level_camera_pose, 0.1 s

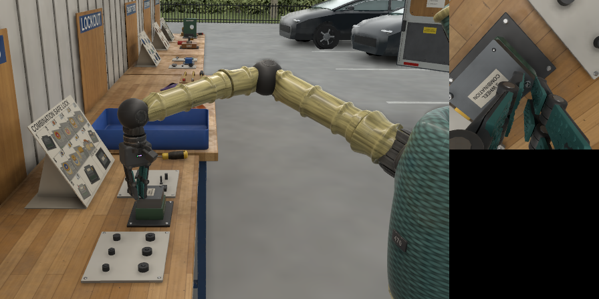R -244 567 1240, 0 100 0, -85 0 -53, 13. Base. Camera 660, 1 33 94, 100 -2 0
R439642560500600500415500447013 B500500500

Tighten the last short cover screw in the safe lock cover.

R439644560500600500415500447007
